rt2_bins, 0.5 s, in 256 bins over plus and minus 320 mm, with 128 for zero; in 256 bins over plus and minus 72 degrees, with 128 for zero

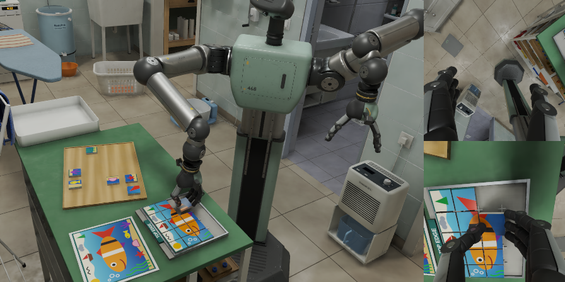R 507 -219 57, -4 -11 -99, -71 70 -5, 33, tips 0 -24 145, 23 26 147, 0 26 147, -23 26 147. L 453 305 381, 0 0 -100, 0 -100 0, 126, tips 0 76 145, 23 -74 147, 0 -74 147, -23 -74 147. Base. Camera 1637 46 1003, -85 -14 -51, -20 98 7

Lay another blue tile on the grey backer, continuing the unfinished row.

0 128 127 128 128 128 128 219 128 128 128 128 128 128 128 128 128 128 128 128 128 128 128 128 128 128 0 128 128 128 128 128 128 128 128 128 128 128 128 128 128 128
